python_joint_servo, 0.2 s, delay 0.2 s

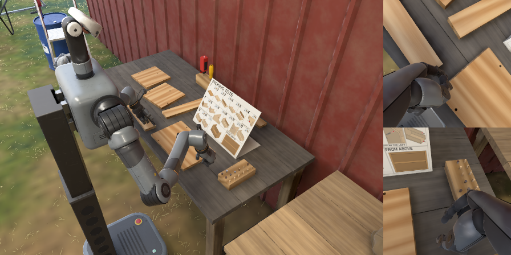R joints 5 36 -39 109 22 -74 89, 467 -144 907, -20 47 -86, 73 -51 -45, 11, tips 17 27 124, 25 66 125, 6 43 75, -13 40 67. L joints -13 71 -41 116 42 -30 134, 386 273 882, 24 -81 -54, -22 -59 78, 0, tips 35 -78 94, 29 -109 121, 6 -41 65, -13 -37 60. Torso joints 839. Base. Camera -112 -1044 2048, 38 65 -66, 86 -51 -1
right.servo_j([0.091, 0.633, -0.687, 1.909, 0.382, -1.294, 1.560])
right.gripper.move(0.011)
right.move_thumb(0.017, 0.027, 0.124)
right.move_index(0.025, 0.066, 0.125)
right.move_middle(0.006, 0.043, 0.075)
right.move_ring(-0.013, 0.040, 0.067)
left.servo_j([-0.226, 1.244, -0.717, 2.026, 0.725, -0.527, 2.343])
left.gripper.move(0.000)
left.move_thumb(0.035, -0.078, 0.094)
left.move_index(0.029, -0.109, 0.121)
left.move_middle(0.006, -0.041, 0.065)
left.move_ring(-0.013, -0.037, 0.060)
torso.move(0.839)
base.move(0.000, 0.000, 0.000)

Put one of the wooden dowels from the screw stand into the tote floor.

right.servo_j([0.112, 0.748, -0.696, 1.892, 0.418, -1.123, 1.302])
right.gripper.move(0.000)
right.move_thumb(0.018, 0.037, 0.121)
right.move_index(0.024, 0.055, 0.122)
right.move_middle(0.006, 0.043, 0.074)
right.move_ring(-0.013, 0.040, 0.066)
